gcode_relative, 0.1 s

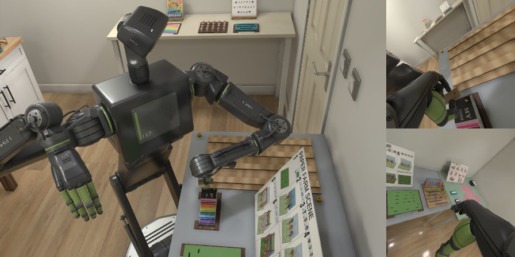R 302 -308 419, 0 0 -100, 100 0 0, 96, tips 15 -12 123, 21 106 124, 4 106 125, -13 107 122, -28 104 102. L 183 119 75, 1 1 -100, 88 -48 1, 10, tips 18 -29 107, 18 -64 108, 6 -45 64, -10 -42 57, -22 -41 52. Base. Camera 942 -365 1069, -67 40 -63, 56 83 -7

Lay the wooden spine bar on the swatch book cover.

T2 G91 G1 X-4.9 Y-5.6 Z-3.0 A0.2 B-0.2 C-3.2 S0.0
